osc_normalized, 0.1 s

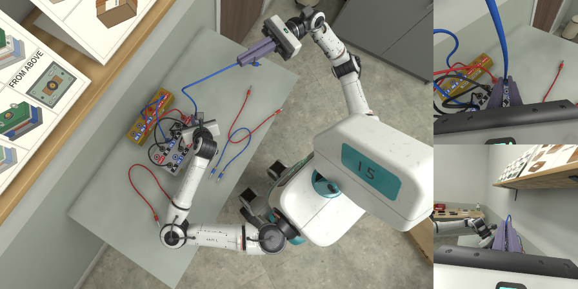R 504 -36 470, 15 99 0, 99 -15 0, 4. L 556 136 185, 62 -29 -73, -42 -91 0, 13. Base. Camera 255 284 1085, 17 -15 -97, -66 -75 0

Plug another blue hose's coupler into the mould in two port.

[0.021, -0.019, -0.077, -0.003, -0.004, 0.078, 1.00, 0.003, 0.007, -0.068, -0.001, 0.005, 0.005, 1.00, 0.000, 0.000, 0.000]
